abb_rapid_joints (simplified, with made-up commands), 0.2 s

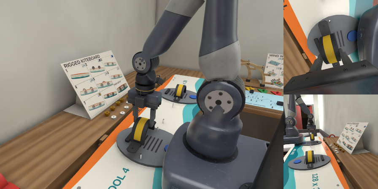R joints 4 17 130 0 33 86, 293 -13 123, 0 0 -100, -100 -1 0, 53. Torso joints 594. Base. Camera 83 482 477, 37 -83 -42, -91 -42 3
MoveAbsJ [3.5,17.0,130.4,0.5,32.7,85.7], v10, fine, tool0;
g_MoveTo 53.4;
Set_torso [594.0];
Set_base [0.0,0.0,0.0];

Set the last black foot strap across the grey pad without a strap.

MoveAbsJ [4.2,16.7,131.2,0.4,32.3,85.1], v30, fine, tool0;
g_MoveTo 43.6;
